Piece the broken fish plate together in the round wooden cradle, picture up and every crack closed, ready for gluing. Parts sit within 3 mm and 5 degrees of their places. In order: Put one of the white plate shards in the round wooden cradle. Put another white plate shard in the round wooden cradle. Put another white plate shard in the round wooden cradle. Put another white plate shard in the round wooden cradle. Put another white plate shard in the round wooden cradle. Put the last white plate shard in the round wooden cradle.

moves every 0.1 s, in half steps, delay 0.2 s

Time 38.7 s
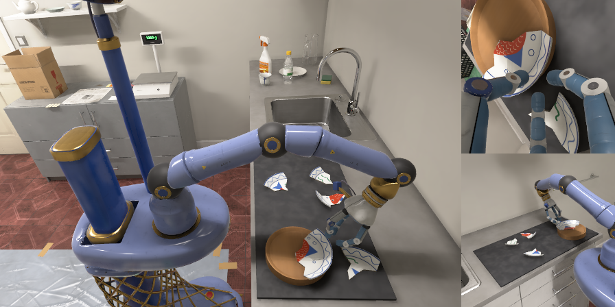C536 R564674385449585491584552517026t500479646i518510647m482511647e519602408

R467496576505452484500
R458504589507442486500
R455506597507436488500
R451508601509434491500
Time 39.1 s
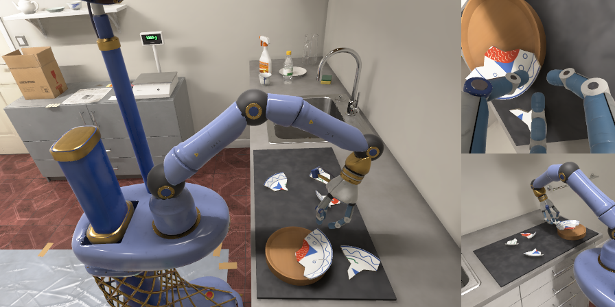C536 R557673401465591479578540548026t500479646i518510647m482511647e506583420

R448508605509432493500
R450508607504430496500
R450508609500430500500
R450510609498430502500
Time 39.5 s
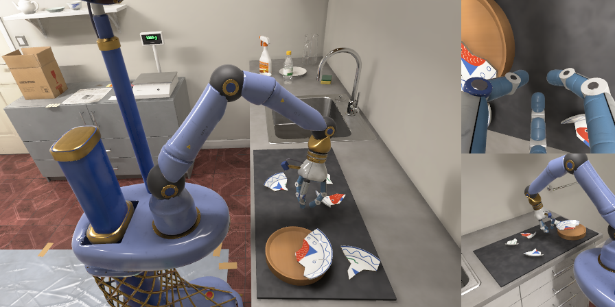C536 R545675426487594469539533586026t500479646i518510647m482511647e490571428

R450510607494432504500
R451510603488434503500
R453510601486436501500
R453510597484436497500
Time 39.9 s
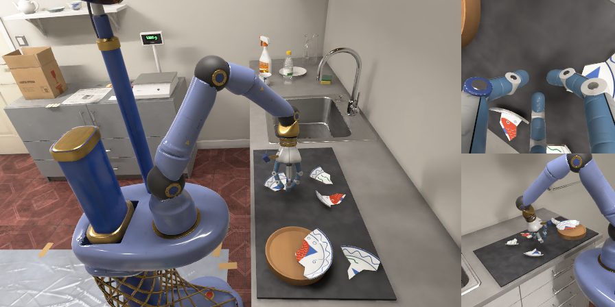C536 R534678449504592460491540591026t500479646i518510647m482511647e482569437

R455508591484438495500
R460508579484448495500
R467508564486458495500
R479506545492470495500
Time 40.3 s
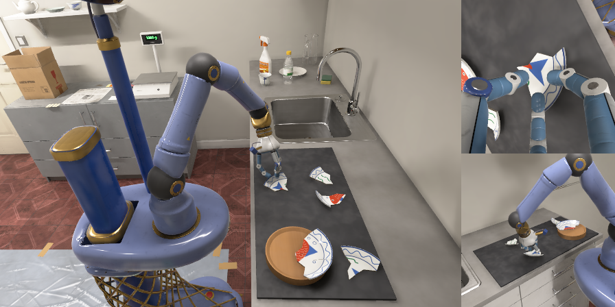C536 R526679466524587456459550576026t500479646i518510647m482511647e475570447

R488502527496482496500
R493500512
hold
R500500498500500500500
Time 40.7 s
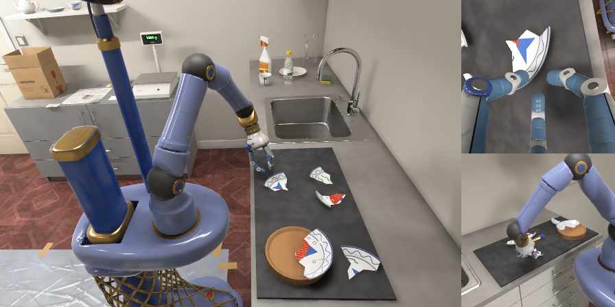C536 R523680473533584457450555567026t500479646i518510647m482511647e472571451

hold
hold
R502504498
R504510496
R507516492502500500500
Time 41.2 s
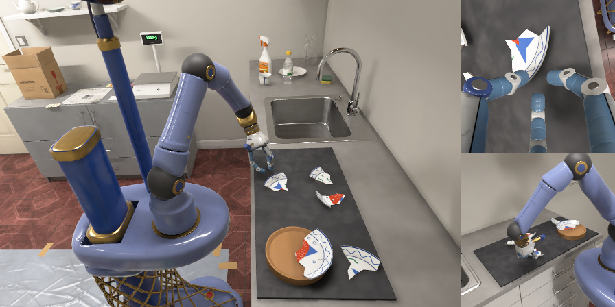C536 R523680472533584457449555567026t500479646i518510647m482511647e472571451

R507520488t500502500i499499500m501499500
R507522486502498498500t500503499i496498498m504497498
R509522487t500502500i498499500m502499500
R509514487t500504500i496498500m504498500
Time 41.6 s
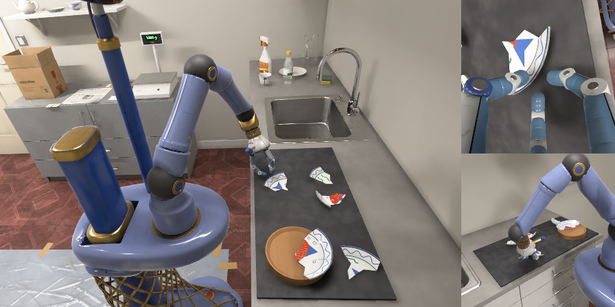C536 R525685470534584458449554567022t500481646i516509646m484509646e474572452

R509506489
R507502492t500504500i496498500m504498500
Rt500504500i496498500m504498500
R500500500t500504500i496497500m504498500
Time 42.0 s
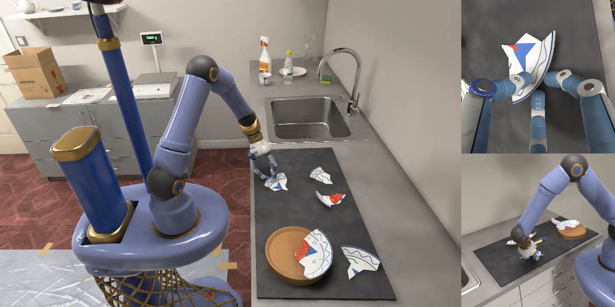C536 R527687468534584458449554567016t500484646i514508647m486508646e475573452

Rt500504500i496497500m504498500
Rt500504500i496497500m504497500
Rt500504500i495497500m504497500
Rt500501500i499499499m501499499
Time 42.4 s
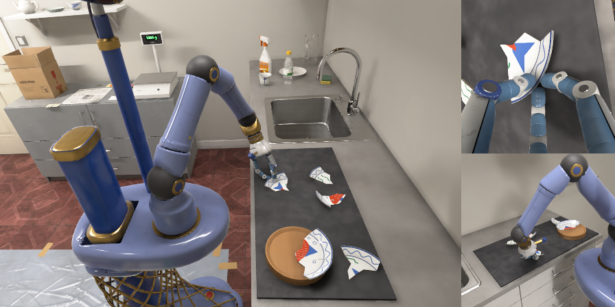C536 R527687468534584458449554567007t500488647i510506647m490506647e475573452

Rt500504498i495497497m505497497
Rt500507496i492494494m508495494
Rt500508495i492494494m509494494
R500498500t500508496i493494496
R500494500t500508496m508495496
R500488498i493495496
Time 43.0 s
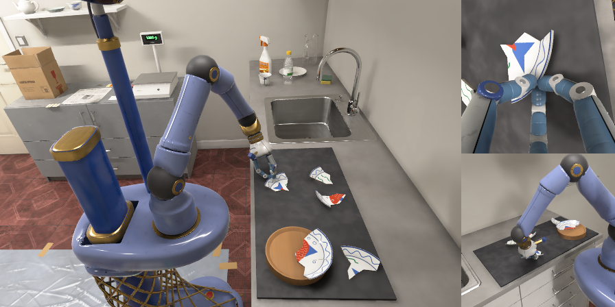C536 R527687468534584458449554567001t500490646i506504645m493505645e475573452

R500484498t500506497
R500474500
R500466502
R498466500
